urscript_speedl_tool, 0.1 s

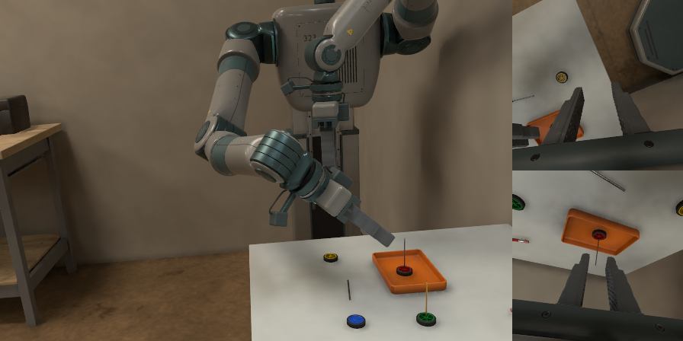R 200 365 822, 70 68 22, -29 -1 96, 26. L 140 303 1013, 1 100 0, 24 0 97, 44. Camera 458, -2 27 96, 100 8 0

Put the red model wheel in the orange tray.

speedl(in_tool([0.004, 0.003, -0.096, 0.00, 0.00, 0.00]), a=5) # right
rq_move(203) # right
speedl(in_tool([0.000, 0.000, 0.000, 0.00, 0.00, 0.00]), a=5) # left
rq_move(168) # left
